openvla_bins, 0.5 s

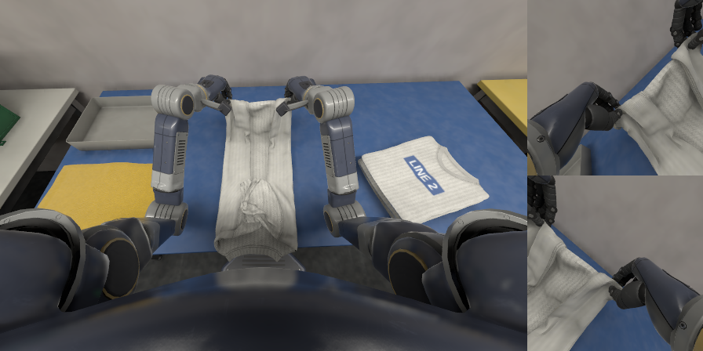R 90 -247 597, -10 8 99, -23 -97 5, 0, tips 19 48 120, 21 64 127, 3 60 126, -13 54 122, -27 55 109. L -128 -252 601, 13 8 99, -28 96 -4, 0, tips 21 -50 121, 22 -62 127, 5 -47 122, -12 -49 122, -27 -51 110. Base. Head 0 62. Camera 601, 0 -47 -88

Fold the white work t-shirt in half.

128 127 129 128 128 128 1 128 128 128 128 128 128 128 128 128 128 128 128 128 128 128 128 127 129 128 128 128 0 128 128 128 128 128 128 128 128 128 128 128 128 128 128 128 115 128 128 128 128
